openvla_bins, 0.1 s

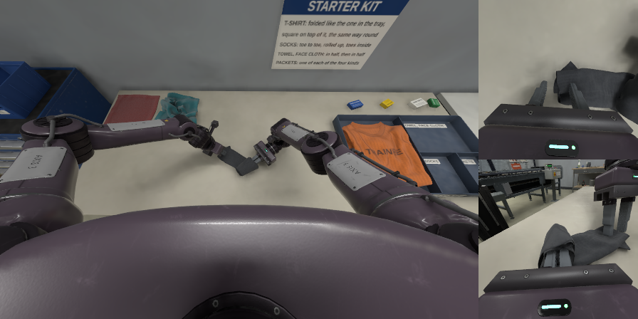R 43 29 748, -80 60 5, -55 -76 35, 5. L -97 -43 800, 27 19 94, 83 44 -33, 44. Base. Head 0 63. Camera 713, 0 -45 -89

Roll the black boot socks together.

128 128 128 128 128 128 0 129 129 128 128 128 128 72 128 128 128 128 128
